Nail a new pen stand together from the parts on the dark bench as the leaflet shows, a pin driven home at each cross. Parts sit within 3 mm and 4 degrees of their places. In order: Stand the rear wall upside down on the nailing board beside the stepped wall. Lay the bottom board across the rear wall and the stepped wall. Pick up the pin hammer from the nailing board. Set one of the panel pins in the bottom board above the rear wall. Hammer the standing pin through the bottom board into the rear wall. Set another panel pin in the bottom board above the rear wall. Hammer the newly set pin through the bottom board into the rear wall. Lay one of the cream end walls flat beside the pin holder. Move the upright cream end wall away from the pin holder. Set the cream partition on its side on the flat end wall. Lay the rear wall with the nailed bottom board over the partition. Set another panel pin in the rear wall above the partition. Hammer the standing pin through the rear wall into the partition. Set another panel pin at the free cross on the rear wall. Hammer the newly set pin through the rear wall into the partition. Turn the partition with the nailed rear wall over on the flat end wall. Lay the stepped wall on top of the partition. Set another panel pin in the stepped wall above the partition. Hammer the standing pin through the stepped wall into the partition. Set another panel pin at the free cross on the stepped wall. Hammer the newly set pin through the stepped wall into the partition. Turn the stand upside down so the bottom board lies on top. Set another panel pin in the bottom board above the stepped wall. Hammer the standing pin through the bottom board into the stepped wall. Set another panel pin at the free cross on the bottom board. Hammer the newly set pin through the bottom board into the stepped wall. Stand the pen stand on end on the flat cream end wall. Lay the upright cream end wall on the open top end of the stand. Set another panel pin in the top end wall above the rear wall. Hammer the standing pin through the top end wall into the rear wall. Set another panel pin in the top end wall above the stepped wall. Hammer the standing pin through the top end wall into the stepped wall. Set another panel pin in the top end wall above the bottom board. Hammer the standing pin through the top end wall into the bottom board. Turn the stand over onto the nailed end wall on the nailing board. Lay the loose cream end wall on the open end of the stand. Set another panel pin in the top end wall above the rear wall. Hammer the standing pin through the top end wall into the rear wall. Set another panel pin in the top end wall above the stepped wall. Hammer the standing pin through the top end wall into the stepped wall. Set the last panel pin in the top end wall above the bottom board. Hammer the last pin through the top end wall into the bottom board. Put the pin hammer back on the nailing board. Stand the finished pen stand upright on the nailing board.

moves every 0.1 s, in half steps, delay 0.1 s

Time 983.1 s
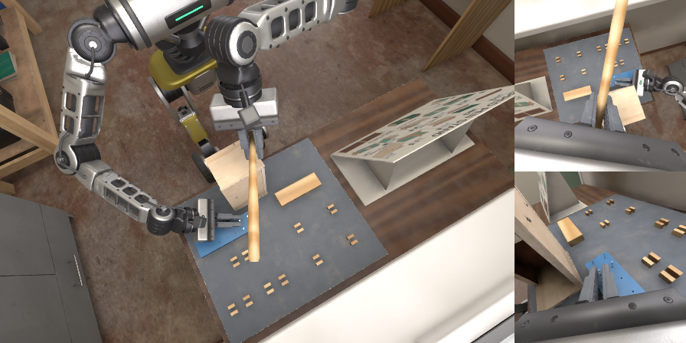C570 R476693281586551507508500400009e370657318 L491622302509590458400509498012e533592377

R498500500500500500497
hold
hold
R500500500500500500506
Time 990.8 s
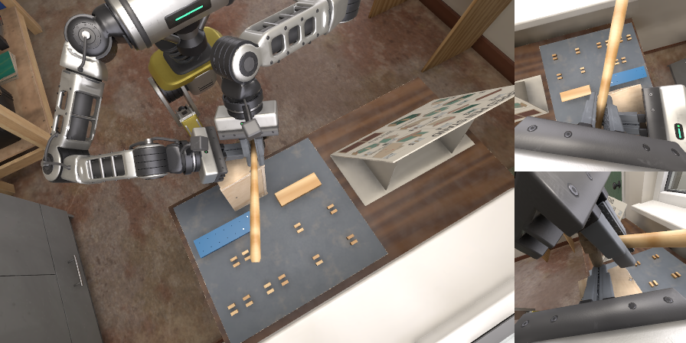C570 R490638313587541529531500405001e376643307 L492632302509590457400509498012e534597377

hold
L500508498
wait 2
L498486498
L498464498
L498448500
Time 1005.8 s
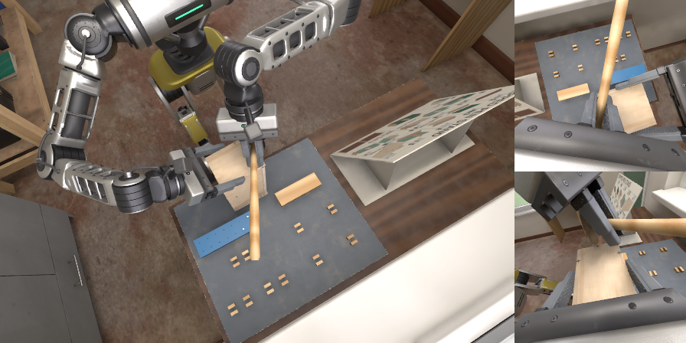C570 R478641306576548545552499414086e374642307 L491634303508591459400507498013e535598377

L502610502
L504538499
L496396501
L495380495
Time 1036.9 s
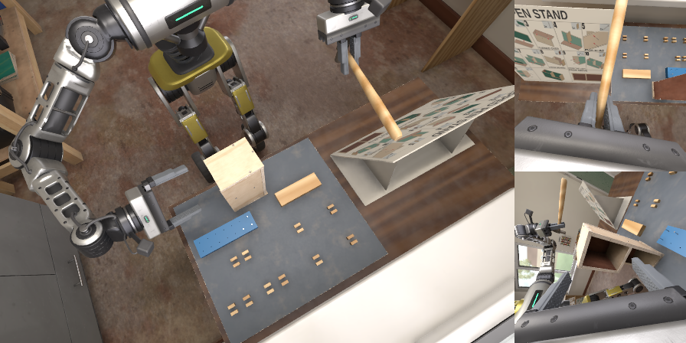C570 R454648292579529554506584446107e360638313 L545626355523588459406509468013e563603438

R509518504554516526500
R509518504554514526500
R507518505554514526500
R509518504557514527500
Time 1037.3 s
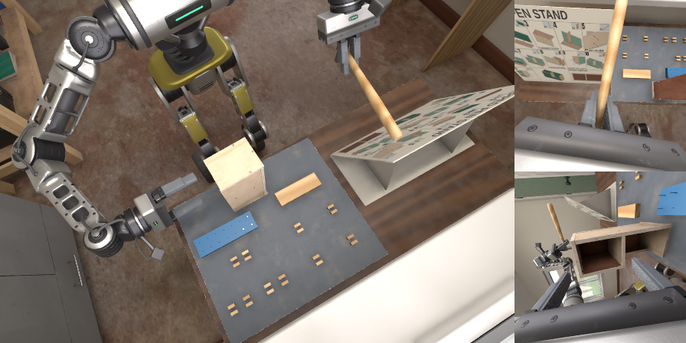C570 R456651293580522556484598485107e360639313 L545626355523588459406509468013e563603437

R509518502557512527500
R509518502555510528500
R507518505555510528500
R509516504555510528500
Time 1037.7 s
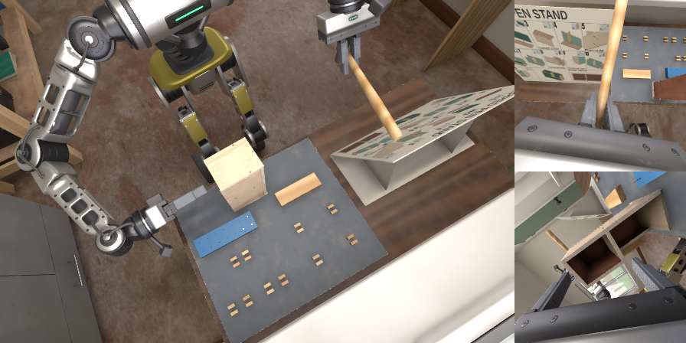C570 R458655294581515556465590527107e361640313 L545626355523588459406509468013e563603437

R509518502555510528500
R509518502555510528500
R507518505557508527500
R507518505557508527500
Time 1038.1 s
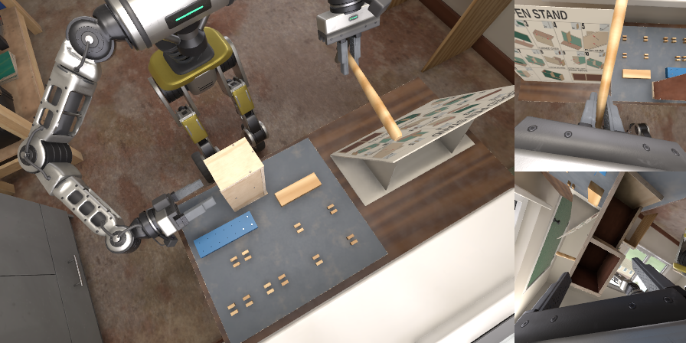C570 R460659295583509555452562562107e362641313 L545626355523588459406509468013e563603437

R509518502557508527500
R509518502554506526500
R509518502554504524500
R507514503545504521500
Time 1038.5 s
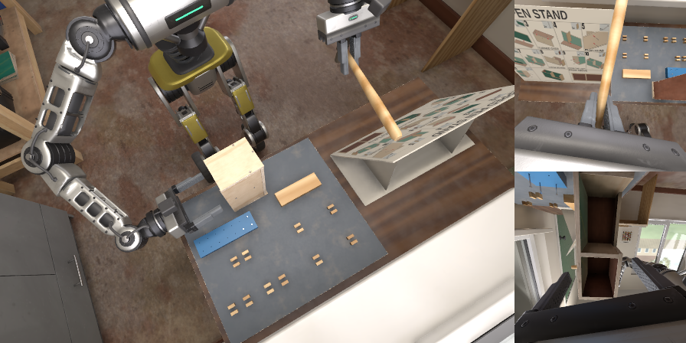C570 R461663295584502554447522582107e363643313 L545626355523588459406509468013e563603437

R504510501532504516500
R502506502516502509500
hold
R500500500
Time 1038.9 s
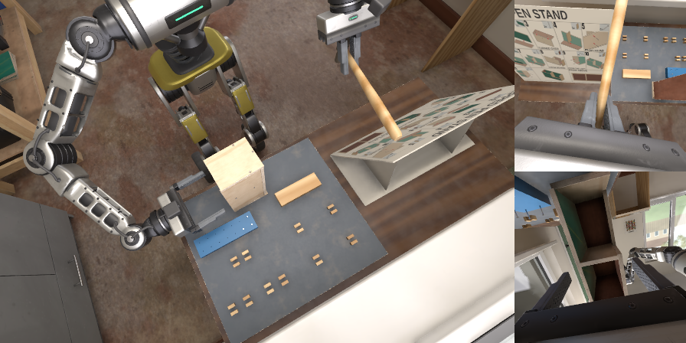C570 R462665296585500552448499585107e364644313 L545626355523588459406509468013e563603437

hold
R502500502
R518500511
R537498521
R549498529
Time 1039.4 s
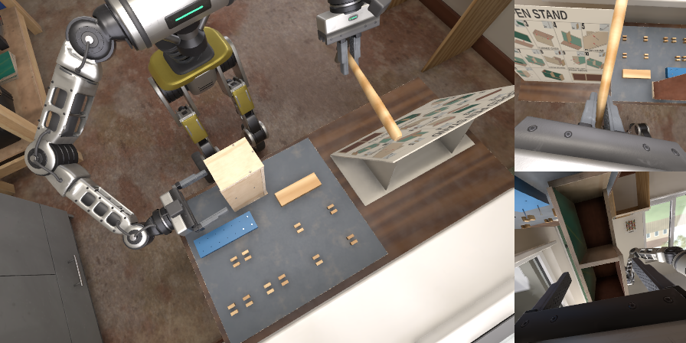C570 R465665297585500552448500585107e364644313 L545626355523588459406509468013e563603437

R549500531500498500500
R547500531
R544500528e521504494
R540500525
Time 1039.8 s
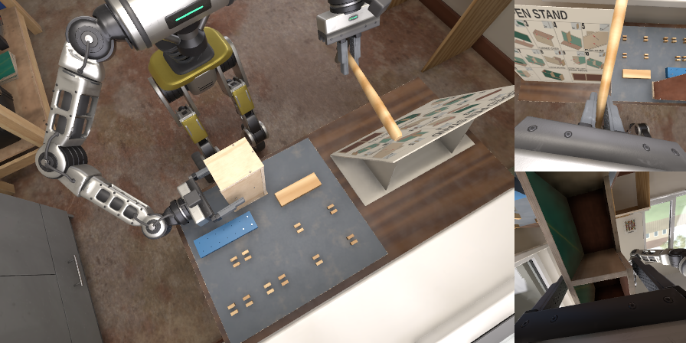C570 R475665304585500553447500585107e369647312 L545626355523588459406509468013e563603437

R533500520
R519500513
hold
hold
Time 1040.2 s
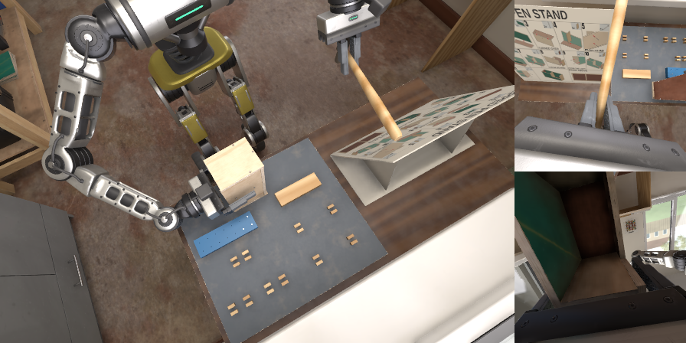C570 R481665307585500553447500585107e372648311 L545626355523588459406509468013e563602438

R500500500500500500460
R500500500500500500460
R500500500500500500460
R498500500500500500460
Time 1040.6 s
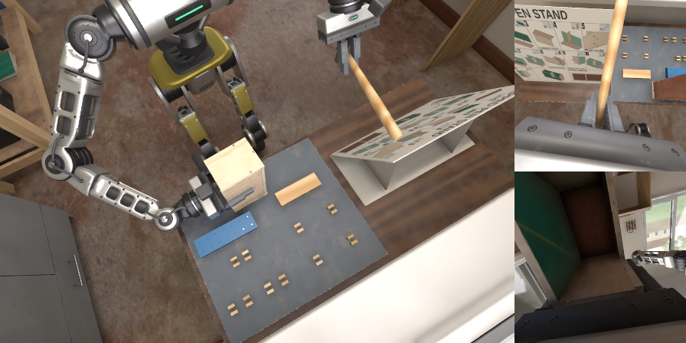C570 R481665307585500553447500585087e372648311 L545626355523588459406509468013e563602438

R498500500500500498460
R500500500500500500460
hold
R500500500
hold
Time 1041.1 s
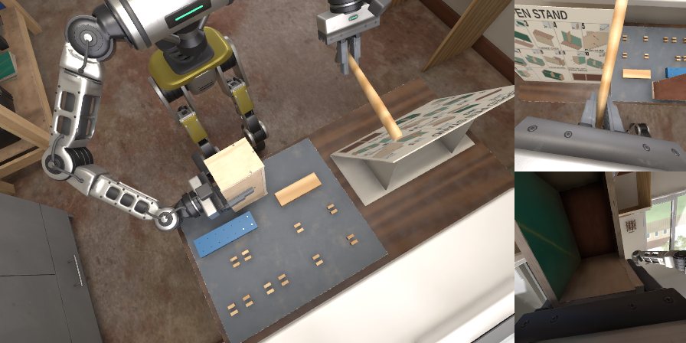C570 R481665307585500553447500585087e372648311 L545626355523588459406509468013e563602438

hold
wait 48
R497476505
R494454509495500497500
R493446514479500488500
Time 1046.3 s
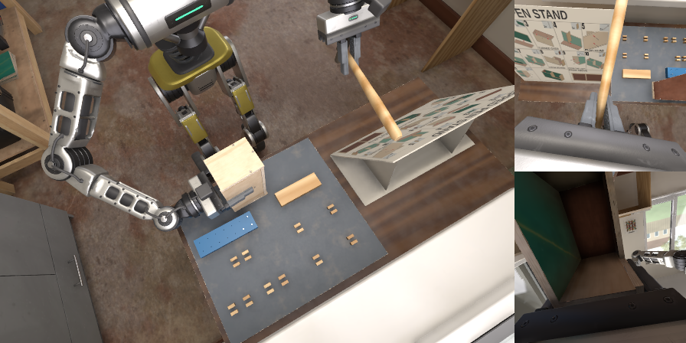C570 R481663308585500553447499585086e372647311 L545626355523588459406509468013e563603438

R491462516461500477500
R493480514449500471500
R492496512447500468500
R494502511445500468500
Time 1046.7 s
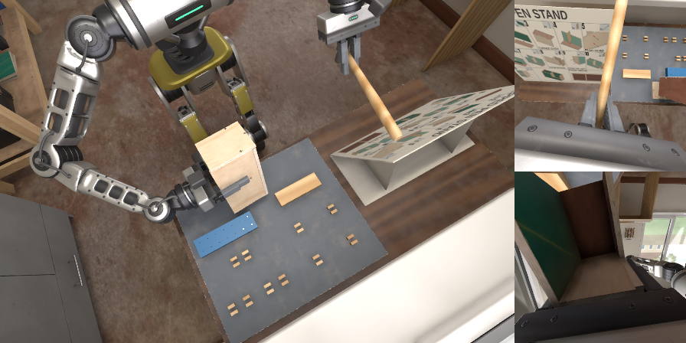C570 R479655310585502552449528581086e367644311 L545626355523588459406509468013e563602438

R496504509445500468500
R496504509445500468500
R496504509445500468500
R496504509443500469500
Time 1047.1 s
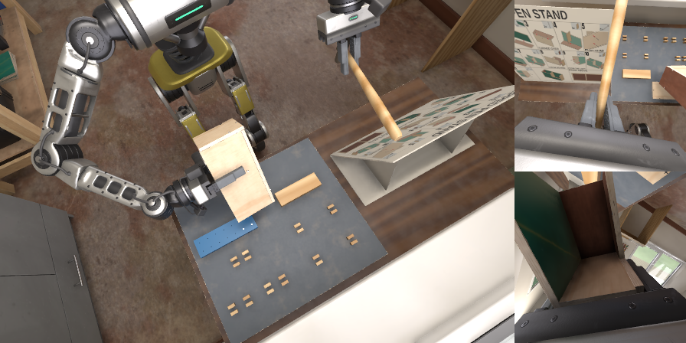C570 R478657312586504551461569561086e365647314 L545626355523588459406509468013e563602438

R497506507443500469500
R497508505445500468500
R498510502445500468500
R498512502443500469500
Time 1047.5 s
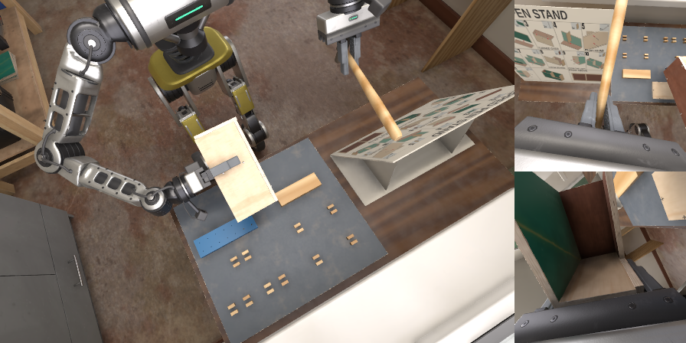C570 R477658314587506549480595525086e364650317 L545626355523588459406509468013e563602438

R500512502443500469500
R500510502445500468500
R502510502445500468500
R513510503445500468500
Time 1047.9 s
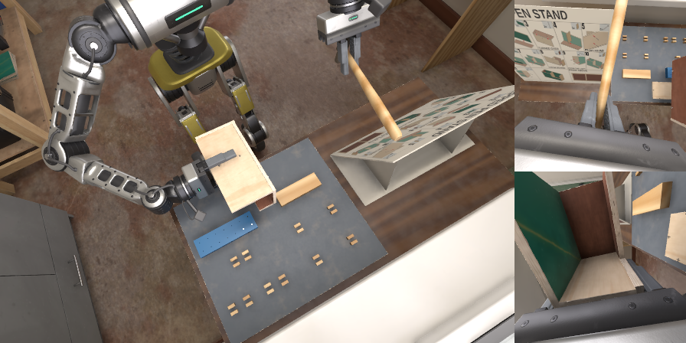C570 R477661314588506547503598483086e364654320 L545626355523588459406509468013e563602438

R526510509445500468500
R548508515445498468500
R567508519444498466500
R580506525444498466500
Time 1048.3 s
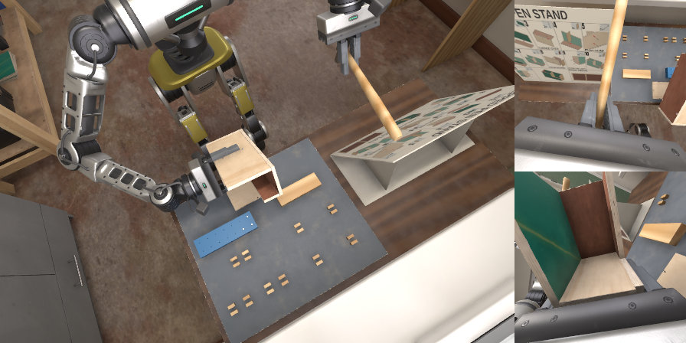C570 R483663316589504545524580445086e369661323 L545626355523588459406509468013e563602438

R587508525445498468500
R587506527445496468500
R587508527444496466500
R587510525444498466500
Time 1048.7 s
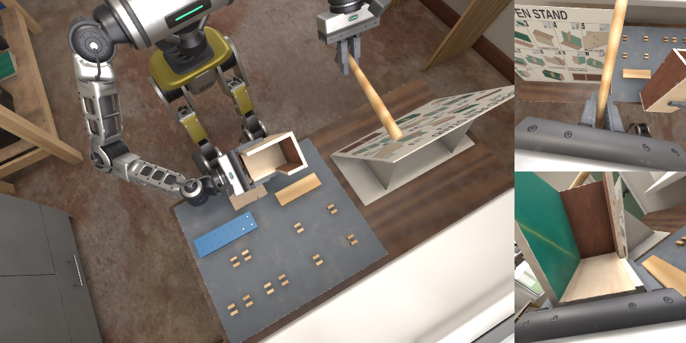C570 R501665321589502546541543419086e386669325 L545626355523588459406509468013e563602437

R580516525449498470500
R555528518465498480500
R526536509484500491500
R507526503495500497500 L498498500
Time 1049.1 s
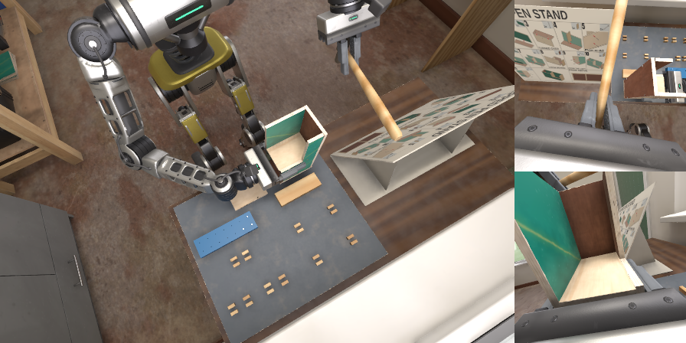C570 R517669326588500548548503412086e403673329 L545626355523588459406509468013e563602438

hold
hold
hold
hold
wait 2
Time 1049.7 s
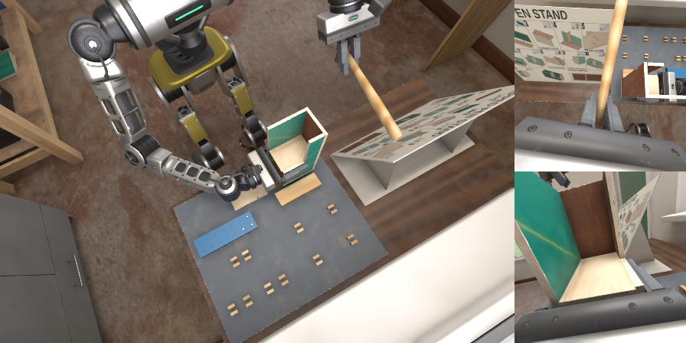C570 R518673326588500548548500412086e404674330 L545626355523588459406509468013e563602438

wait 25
R500510500
R498520500500500500500
R498516500
R500504500
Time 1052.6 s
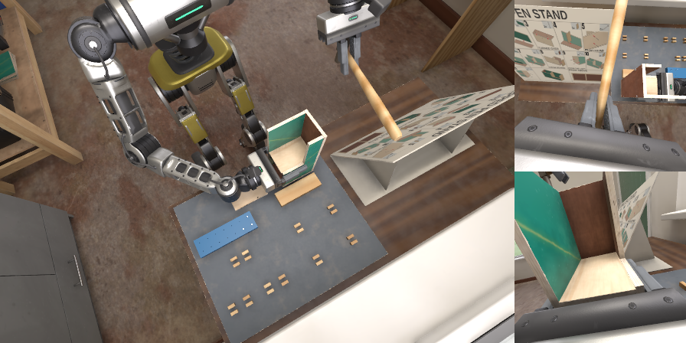C570 R518676326588501548548500412086e404674331 L545626355523588459406509468013e563602438

hold
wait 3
R500500500500500500520
hold
hold
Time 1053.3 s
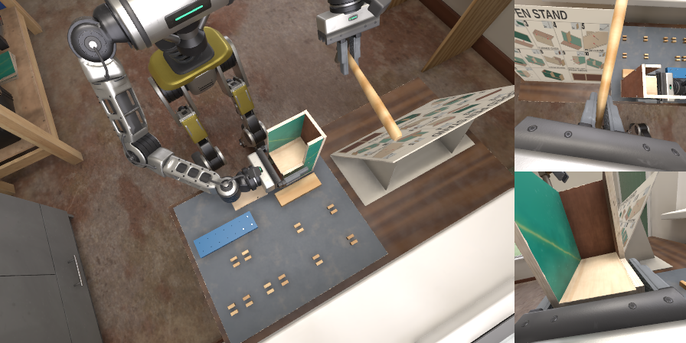C570 R518676326588500548548500412107e405674331 L545626355523588459406509468013e563602438

hold
hold
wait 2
R489500494
R473500485
